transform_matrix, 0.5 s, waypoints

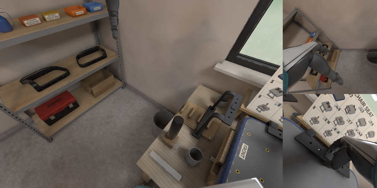R 200 -689 232, 1 -3 -100, 63 -78 3, 33, tips 13 23 124, 23 71 125, 5 71 125. L 561 14 590, 0 0 -100, -100 0 0, 96, tips 15 12 123, 21 -106 124, 4 -106 125. Base. Camera 120 -11 745, 66 -9 -75, -14 -99 0
right matrix: 0.776 0.631 0.011 0.200 0.631 -0.775 -0.027 -0.689 -0.008 0.028 -1.000 0.232; gripper: 0.033; thumb: 0.013 0.023 0.124; index: 0.023 0.071 0.125; middle: 0.005 0.071 0.125
left matrix: 0.001 -1.000 0.000 0.561 -1.000 -0.001 0.000 0.014 0.000 0.000 -1.000 0.590; gripper: 0.096; thumb: 0.015 0.012 0.123; index: 0.021 -0.106 0.124; middle: 0.004 -0.106 0.125
base: 0.000 0.000 0.000

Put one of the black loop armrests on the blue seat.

right matrix: 0.776 0.631 0.017 0.200 0.631 -0.775 -0.034 -0.689 -0.008 0.037 -0.999 0.231; gripper: 0.019; thumb: 0.019 0.065 0.106; index: 0.021 0.046 0.117; middle: 0.005 0.050 0.117
